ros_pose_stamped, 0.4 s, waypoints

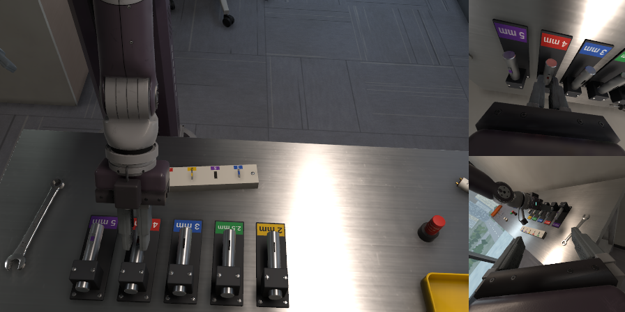R 358 -84 985, 53 76 -39, 65 -65 -38, 94. L 532 160 859, 50 0 -87, 0 100 0, 14. Camera 803 285 1443, -60 3 -80, -2 100 5
right_pose: {position: {x: 0.3577, y: -0.0839, z: 0.9846}, orientation: {x: -0.804, y: -0.220, z: -0.425, w: 0.354}}
right_gripper: {position: 0.0940}
left_pose: {position: {x: 0.5320, y: 0.1596, z: 0.8590}, orientation: {x: 0.000, y: 0.966, z: -0.001, w: 0.257}}
left_gripper: {position: 0.0141}

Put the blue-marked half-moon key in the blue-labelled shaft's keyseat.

right_pose: {position: {x: 0.3576, y: -0.0840, z: 0.9845}, orientation: {x: -0.804, y: -0.220, z: -0.425, w: 0.354}}
left_pose: {position: {x: 0.5195, y: 0.1742, z: 0.8745}, orientation: {x: -0.004, y: 0.966, z: 0.000, w: 0.258}}
